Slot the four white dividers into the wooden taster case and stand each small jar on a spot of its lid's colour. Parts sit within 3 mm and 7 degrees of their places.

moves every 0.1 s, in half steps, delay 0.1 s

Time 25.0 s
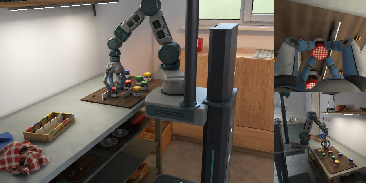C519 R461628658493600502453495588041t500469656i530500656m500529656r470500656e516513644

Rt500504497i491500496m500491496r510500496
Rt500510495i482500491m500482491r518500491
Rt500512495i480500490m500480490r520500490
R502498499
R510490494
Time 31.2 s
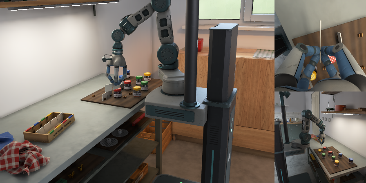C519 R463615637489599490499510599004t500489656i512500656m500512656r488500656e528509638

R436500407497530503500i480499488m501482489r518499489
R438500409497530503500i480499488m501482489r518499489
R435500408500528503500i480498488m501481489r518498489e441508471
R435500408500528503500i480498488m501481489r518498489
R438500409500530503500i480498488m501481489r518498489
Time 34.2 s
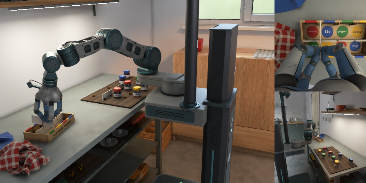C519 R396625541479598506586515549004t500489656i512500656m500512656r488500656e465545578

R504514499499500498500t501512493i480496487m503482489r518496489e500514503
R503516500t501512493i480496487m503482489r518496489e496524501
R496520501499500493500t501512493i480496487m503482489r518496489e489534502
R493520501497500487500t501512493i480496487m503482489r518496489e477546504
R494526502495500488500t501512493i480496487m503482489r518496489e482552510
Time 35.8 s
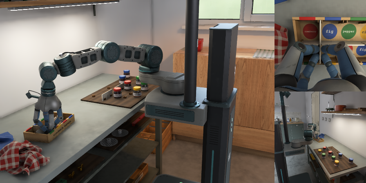C519 R395635541487599504586510549014t500484657i517500657m500516656r484500656e462560579

Rm500502501r498500501
Rt500499500i501500500
hold
R500486500
R500466500
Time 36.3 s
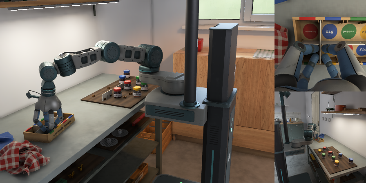C519 R395635541487599504586510549017t500482657i518500657m500518657r482500657e462560579

R503438503501498502500m500501500
R506414510501496502500t500499500i502500500m500502500r498500500
R519416534502490509500t500498500m500502500
R532438565503482516500
R543460587504478520500
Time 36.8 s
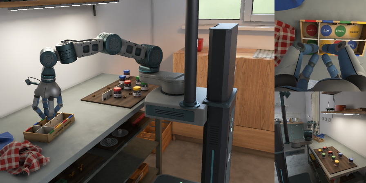C519 R397619544483599504584512553020t500481657i519500657m500519657r481500657e466549582

R547478594504474523500
R549488595503472521500
R552490598503472519500
R550492599503472513500
R549494597505472509500
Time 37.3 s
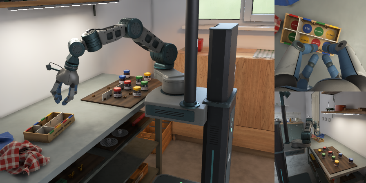C519 R408612569463593500565526571022t500479657i520500657m500520657r480500657e492535605

R548496599508474503500
R548496599510474499500
R546498597512474495500
R546500597516474491500
R546500597519474492500
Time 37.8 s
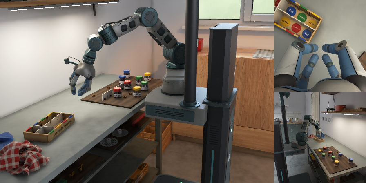C519 R421611595460592497544521587022t500479657i520500657m500520657r480500657e510524620

R546500597521474490500
R546500597521476490500
R546500597520476493500
R546502597519476494500
R546504597516476491500
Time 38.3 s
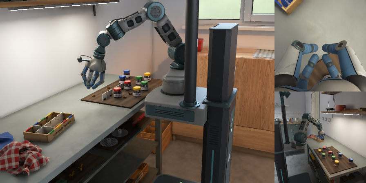C519 R433611621466594506522502597022t500479657i520500657m500520657r480500657e520519628

R545510596512476490500
R545514596508476488500
R548516596504476486500e517506533
R545520596501476483500e509512535
R544524594499476480500
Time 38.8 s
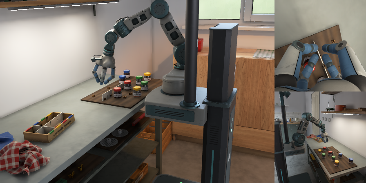C519 R446614648473596508499491600022t500479657i520500657m500520657r480500657e527517637

R541528594496476477500
R540532592495476475500
R540530590496476474500
R535526575497480479500
R524520553500486484500
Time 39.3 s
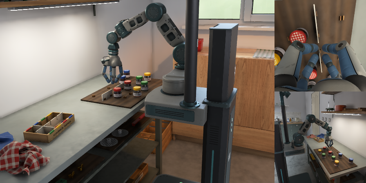C519 R457621673492600501475497597022t500479657i520500657m500520657r480500657e522522649

R515510530499492490500
R505502512
R501500504502500499500
R500500500
hold
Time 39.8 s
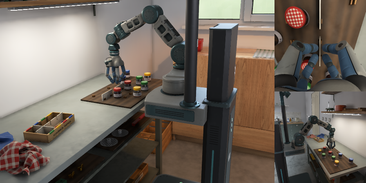C519 R461624681500600500468500595022t500479657i520500657m500520657r480500657e518525654

R502512499
R503532500t500501500i499500500m500499500
R503542500t500505500i496500500m500496500r504500500
R500540500e491520505
R500528500t500505500i495500500m500496500
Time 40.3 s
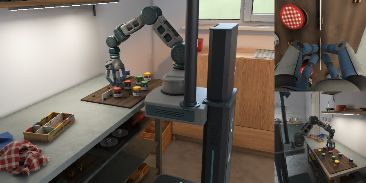C519 R462630680501600500468500595019t500481657i519500657m500519657r481500657e517526654

Rt500505500i495500500m500495500r504500500
R500502500t500505500i495500500r504500500
Rt500505500i495500500m500495500r504500500
Rt500499500i501500500m500501500r504500500
Rt500505497i493500496m500493496r505500497
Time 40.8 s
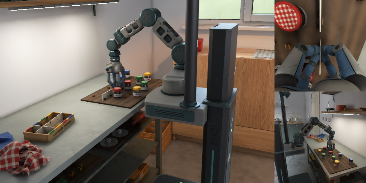C519 R462633680500600500468500595008t500487658i514500658m500514658r486500658e516528655

Rt500510494i485500491m500485491r513500492
R499488498t500516491i477500486m500478487r520500487
R499466498
R494442492501502502500
R487422482500506500500
